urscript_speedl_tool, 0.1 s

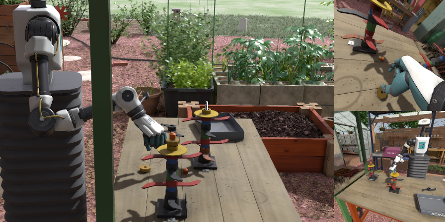R -32 703 1698, 5 100 8, 86 0 -50, 28, tips 15 17 124, 15 77 125, 7 44 74, -10 40 66, -21 39 59. Base. Camera 788, 0 31 95, 100 -1 0

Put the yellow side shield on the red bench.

speedl(in_tool([0.117, 0.106, -0.159, 0.01, 0.35, -0.01]), a=5)
rq_move(177)
set_thumb([0.000, 0.000, 0.000])
set_index([0.000, 0.000, 0.000])
set_middle([0.000, 0.000, 0.000])
set_ring([0.000, 0.000, 0.000])
set_little([0.000, 0.000, 0.000])
set_base([0.000, 0.000, 0.00])
